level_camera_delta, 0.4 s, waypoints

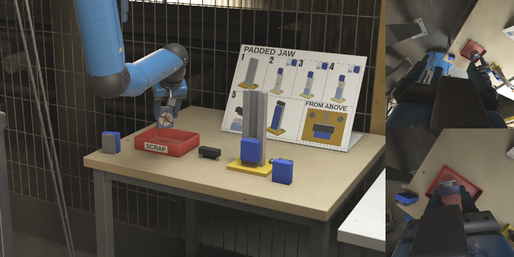R -80 551 1849, -13 87 48, 96 0 27, 48. L -257 281 1964, 0 100 0, 99 0 -17, 94. Base. Camera 1460, 0 31 95, 100 0 0

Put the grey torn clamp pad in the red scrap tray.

R500512499500500500489 L500500500 B500500500
